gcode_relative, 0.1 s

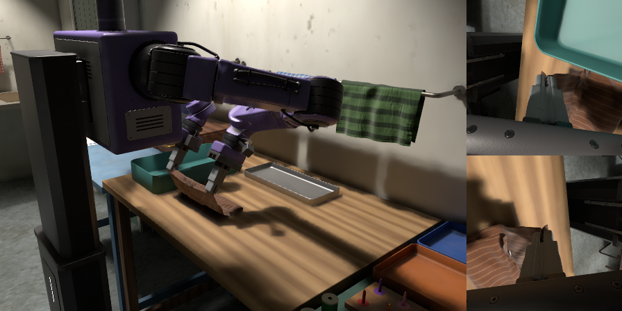R 253 -93 99, -55 1 -83, -83 0 55, 2. L 252 122 100, -55 0 -83, 83 -1 -55, 2. Base. Camera -330 -939 536, 58 75 -32, 79 -62 -1

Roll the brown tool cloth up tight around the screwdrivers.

T1 G91 G1 X-0.3 Y-0.3 Z0.7 A0.0 B0.0 C0.0 S4.1
T2 G91 G1 X0.0 Y0.0 Z0.0 A0.0 B0.0 C0.0 S4.1
